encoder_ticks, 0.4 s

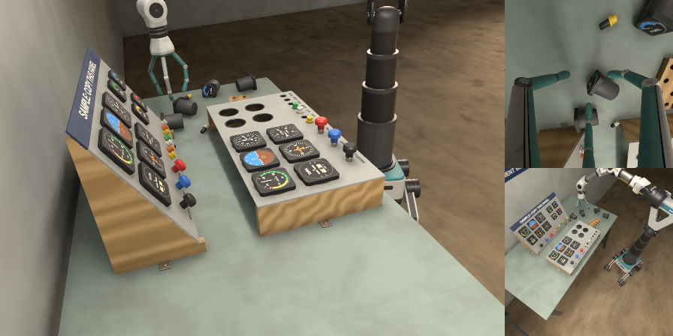R joints 6 98 -63 55 -41 53 51, 238 -811 881, 1 3 -100, 33 94 3, 85, tips 0 -49 200, 42 24 200, -43 24 199. Torso joints 459. Base. Camera 1599 -413 1392, -85 -8 -53, -5 100 -8
2111,3160,1334,2674,1585,2655,2630,85,0,-49,200,42,24,200,-43,24,199,459,0,0,2048

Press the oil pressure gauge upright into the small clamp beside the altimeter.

2109,3140,1341,2653,1580,2660,2631,86,0,-49,200,43,24,200,-43,24,199,459,0,0,2048
